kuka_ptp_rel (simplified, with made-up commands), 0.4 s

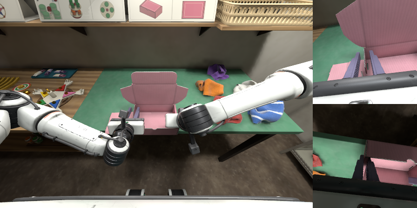R joints 100 29 -116 131 -128 77 -69, 419 -97 838, 50 0 -87, -1 100 0, 9. L joints 78 31 -118 131 -2 -98 114, 477 113 859, 90 0 -43, 0 -100 0, 30. Torso joints 313. Base. Head 0 49. Camera 148 0 1280, 66 0 -75, 0 -100 0

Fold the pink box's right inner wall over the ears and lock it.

R: PTP_REL {A1 0.17, A2 0.04, A3 0.11, A4 0.05, A5 0.25, A6 0.02, A7 -0.09}
R: GRIP(0.0)
L: PTP_REL {A1 5.77, A2 0.31, A3 16.65, A4 5.22, A5 27.15, A6 2.96, A7 -5.65}
L: GRIP(0.4)
SET_torso({t1 -1.3})
